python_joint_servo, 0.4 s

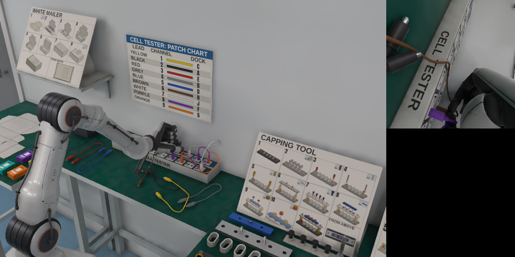R joints 14 23 115 8 -34 -66, 765 -214 76, 55 -73 -41, 80 60 0, 0, tips 24 54 154, 26 77 156, 9 62 98, -14 58 88, -30 56 80. Torso joints 380. Base. Camera -620 -691 983, 83 26 -49, 29 -96 -1
arm.servo_j([0.241, 0.393, 2.012, 0.145, -0.587, -1.152])
arm.gripper.move(0.000)
arm.move_thumb(0.024, 0.054, 0.154)
arm.move_index(0.026, 0.077, 0.156)
arm.move_middle(0.009, 0.062, 0.098)
arm.move_ring(-0.014, 0.058, 0.088)
arm.move_little(-0.030, 0.056, 0.080)
torso.move(0.380)
base.move(0.000, 0.000, 0.000)

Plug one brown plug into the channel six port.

arm.servo_j([0.239, 0.381, 2.011, 0.147, -0.567, -1.165])
arm.gripper.move(0.008)
arm.move_thumb(0.025, 0.046, 0.155)
arm.move_index(0.025, 0.088, 0.156)
arm.move_middle(0.009, 0.062, 0.103)
arm.move_ring(-0.014, 0.057, 0.093)
arm.move_little(-0.030, 0.056, 0.084)
